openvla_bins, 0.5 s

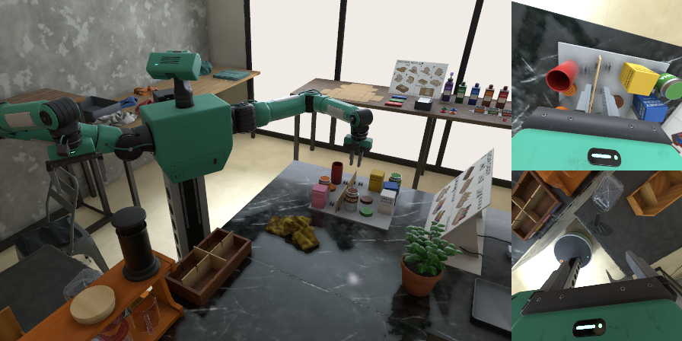R -495 35 1005, 3 87 49, -87 26 -41, 110. L 434 -32 1539, 2 88 48, 87 22 -44, 22. Base. Camera 863, -3 -87 -49

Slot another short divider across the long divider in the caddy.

128 128 128 128 128 128 255 129 170 151 129 129 127 51 128 128 128
